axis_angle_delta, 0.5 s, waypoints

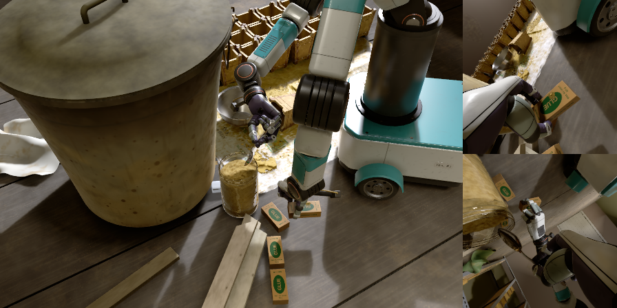R 353 288 283, 11 99 5, -90 12 -43, 0, tips 15 41 121, 24 53 121, 6 55 122, -8 29 64, -17 31 56. L 237 344 87, 8 15 -99, -25 96 13, 36, tips 15 -19 122, 24 -71 123, 6 -71 122, -8 -28 65, -16 -31 57. Camera 185 1193 1204, 18 -67 -72, -98 -21 -4

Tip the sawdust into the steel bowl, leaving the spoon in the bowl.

right position: -2.1 -5.0 -0.3; rotation: -0.28 -0.83 0.49 20.3; thumb: 0.1 1.0 -0.4; index: -0.1 -0.5 -0.2; middle: 0.0 -0.5 -0.2; ring: 0.0 0.0 -0.1; little: 0.0 0.0 0.1
left position: 0.5 -0.7 -0.1; rotation: 0.13 0.02 -0.99 0.1; gripper: 2.2; thumb: 0.1 -1.0 -0.2; index: -0.1 0.8 -0.1; middle: 0.0 0.4 -0.1; ring: 0.0 0.0 -0.2; little: 0.1 0.0 0.1
